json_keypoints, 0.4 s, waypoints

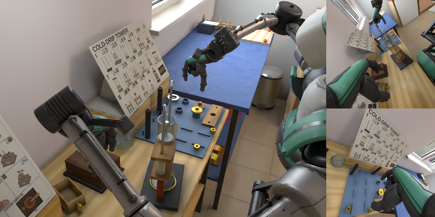R 435 -203 1066, 0 -5 -100, 88 -48 2, 48, tips 15 4 124, 15 90 125, 7 43 74, -10 40 66, -21 39 60. L 490 298 1100, 0 0 -100, -21 98 0, 66, tips 15 -6 124, 24 -86 125, 6 -87 126, -10 -40 66, -21 -39 60. Base. Camera 186 704 1565, 31 -78 -55, -92 -40 4
{"right": {"points": [434.6, -197.4, 1185.4, 404.9, -187.0, 1064.8, 464.5, -219.3, 1066.4], "thumb": [14.8, 3.7, 124.4], "index": [15.1, 89.6, 125.5], "middle": [6.6, 43.3, 73.9], "ring": [-9.8, 39.9, 66.3], "little": [-21.4, 39.0, 59.9]}, "left": {"points": [490.0, 297.7, 1220.0, 480.8, 339.7, 1100.1, 498.8, 256.1, 1100.0], "thumb": [15.3, -6.1, 124.4], "index": [24.0, -86.5, 125.4], "middle": [6.3, -86.9, 125.7], "ring": [-9.9, -40.1, 65.9], "little": [-21.5, -38.7, 59.7]}, "base": [0.0, 0.0, 0.000]}

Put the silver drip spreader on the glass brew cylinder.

{"right": {"points": [500.5, -313.8, 1105.8, 475.8, -294.8, 985.1, 525.2, -340.5, 986.6], "thumb": [14.8, 3.8, 124.4], "index": [15.2, 89.8, 125.5], "middle": [6.6, 43.1, 73.4], "ring": [-9.8, 40.1, 66.0], "little": [-21.2, 38.9, 60.0]}, "left": {"points": [490.1, 297.6, 1219.8, 480.9, 339.6, 1099.9, 499.0, 256.0, 1099.7], "thumb": [15.5, -6.0, 124.4], "index": [24.0, -86.6, 125.5], "middle": [6.3, -87.0, 125.7], "ring": [-9.9, -40.2, 65.8], "little": [-21.2, -38.7, 59.9]}}
